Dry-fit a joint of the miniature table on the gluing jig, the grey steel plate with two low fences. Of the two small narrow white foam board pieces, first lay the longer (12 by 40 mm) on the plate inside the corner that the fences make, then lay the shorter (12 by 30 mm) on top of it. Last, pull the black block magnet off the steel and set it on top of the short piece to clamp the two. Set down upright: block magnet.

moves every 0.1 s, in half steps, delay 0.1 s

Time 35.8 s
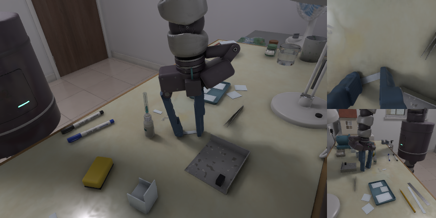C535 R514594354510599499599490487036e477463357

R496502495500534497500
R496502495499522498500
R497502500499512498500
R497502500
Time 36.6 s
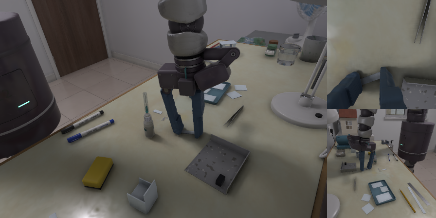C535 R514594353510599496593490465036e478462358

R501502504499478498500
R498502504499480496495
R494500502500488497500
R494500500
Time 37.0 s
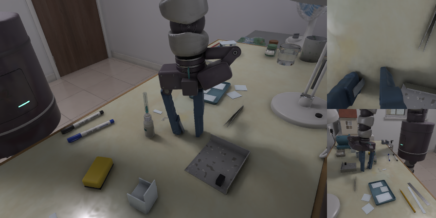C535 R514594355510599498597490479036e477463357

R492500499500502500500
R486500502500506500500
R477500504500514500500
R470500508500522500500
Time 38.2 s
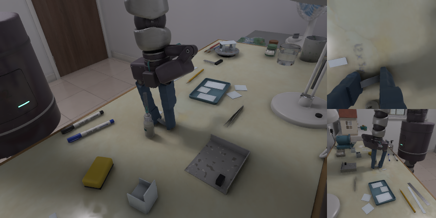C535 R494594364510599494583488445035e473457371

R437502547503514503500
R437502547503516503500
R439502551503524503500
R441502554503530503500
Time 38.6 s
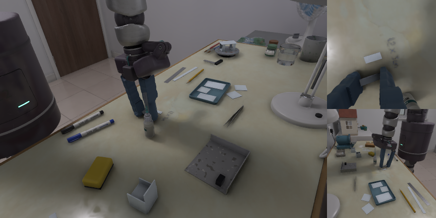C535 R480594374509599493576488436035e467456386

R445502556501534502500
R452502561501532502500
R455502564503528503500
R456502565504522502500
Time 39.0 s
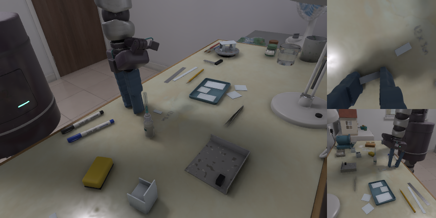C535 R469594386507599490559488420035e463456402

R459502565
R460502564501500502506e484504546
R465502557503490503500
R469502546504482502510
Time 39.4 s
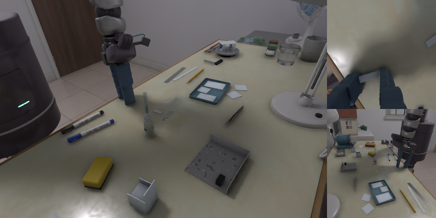C535 R462594398507599490555488417036e458456413

R475504532503484500500
R482504519501490502500
hold
hold
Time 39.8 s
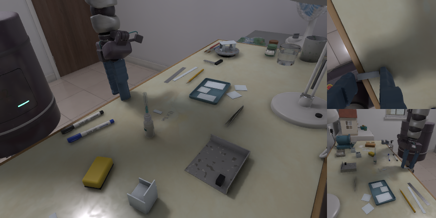C535 R458594403507599491563488423045e456456416

hold
R500498497502500499505
R502494487499500498500
R501494486496504495500
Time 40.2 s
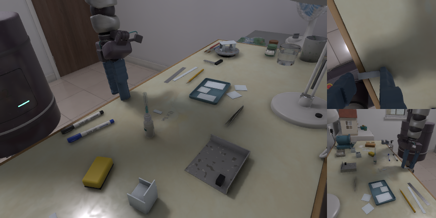C535 R458594403508599490563488423050e456456416

R498494491493506492500
R493496498491506492500
R494496500491506492500
R497496500493504495500
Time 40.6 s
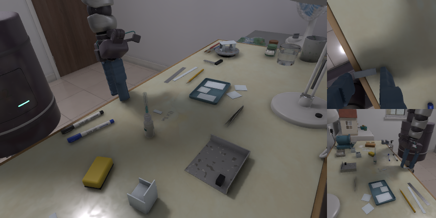C535 R458593401512598484558480421050e452457423

R500496500497502497500
R500498500
hold
Re492500509
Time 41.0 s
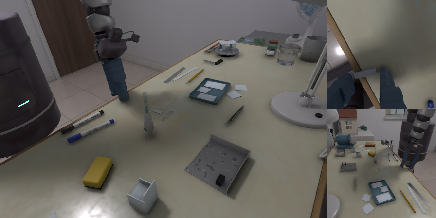C535 R458593401513598483557478421050e451458425

hold
R498496501500502500500
R497498503498506501500
R497498503498506501500
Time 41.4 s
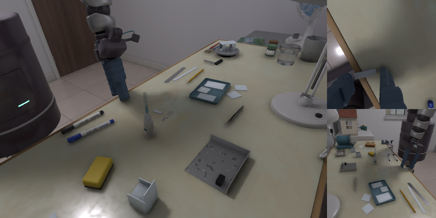C535 R458593401513598482556478420050e450458427

R495500504
R494500502500500500496
R493500504e500500500
Re500502497
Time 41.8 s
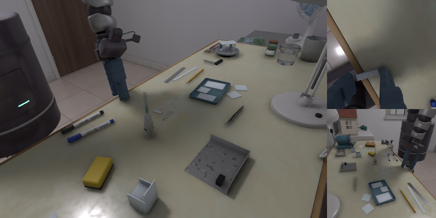C535 R457594402512598481555478420046e450458428

R496498501
R498498501500500500496
hold
R498498501500500500496
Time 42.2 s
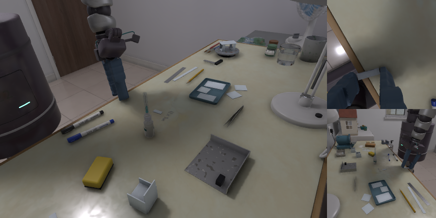C535 R457594402512597481555478420042e449458428

hold
hold
hold
R505490503
R515478505500498500500
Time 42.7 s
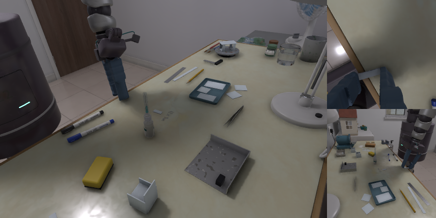C535 R458593403512597481555478420038e449458429

R537466500500494500500
R559458488499488498500
R579456465494474500500
R590460445492460499500
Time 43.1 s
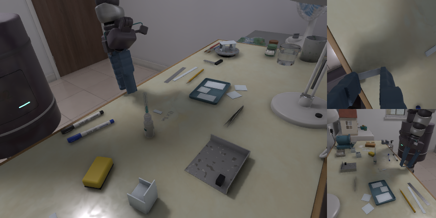C535 R470585400514597481564477426038e450451425

R592466429490454498500
R590470421489454496500
R589474416489454496500
R586478413486452496500
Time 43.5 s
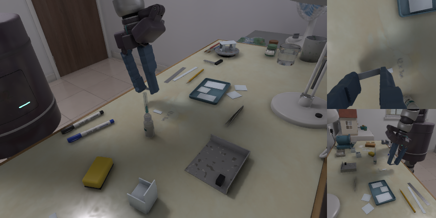C535 R488580386519596481583474451038e456447414

R579484412485452498500
R577486411483450496500
R572490415483450496500
R563494418482450497500
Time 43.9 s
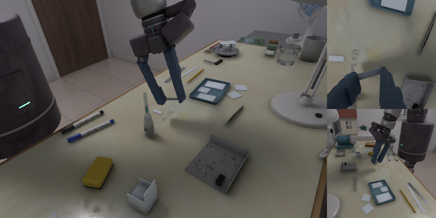C535 R508577364528594480595470492038e466447391

R560496420480450496500
R557498426480450496500
R549500435479452497500
R545502439476452497500
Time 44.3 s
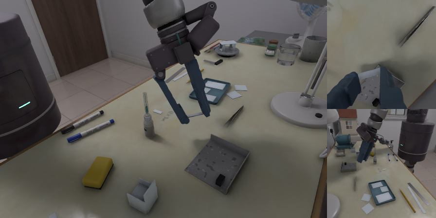C535 R520577348535591479591472531038e470451376

R537506446476452497500
R530510452476452497500
R522514459475452498500
R516518467475454498500
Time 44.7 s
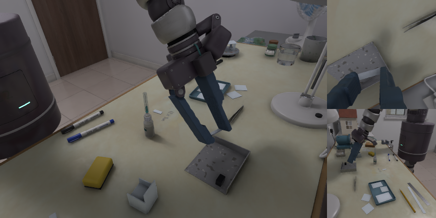C535 R528580336543587477573481566038e471457370

R509520476477460499500
R501522486483470499500
R499522493490484498500
R496522495
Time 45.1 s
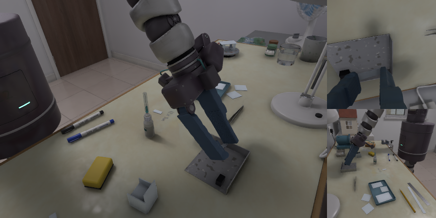C535 R529584333548585477557490582038e469465371

R496514498502498499500
hold
hold
hold
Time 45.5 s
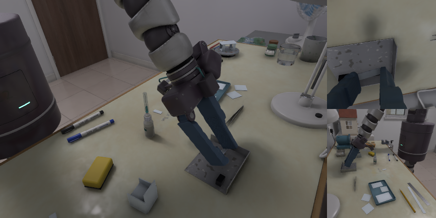C535 R529587332549584478555490583038e468469370

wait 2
R498498501
R500502503
R503504503500502500500
R503506503
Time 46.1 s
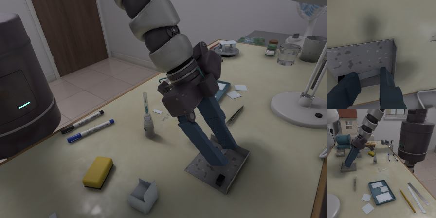C535 R530588333549584478556490583038e468470370

R501506504
R500504503
R501504502
R501504502
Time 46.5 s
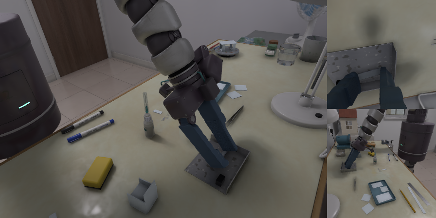C535 R530590333548585477556490582038e468472370

R500504500
R497504500
R497504500e500504494
R497496500e500502497
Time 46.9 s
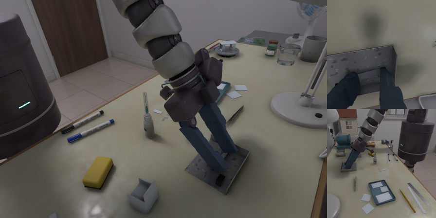C535 R530592333549584477556490582038e468474370

Re497502500
hold
hold
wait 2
R497496500500500500504
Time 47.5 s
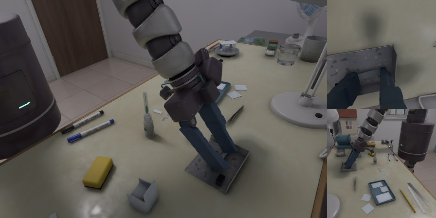C535 R530592333549584477556490582038e467474370

hold
hold
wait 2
R498492501
R501486504
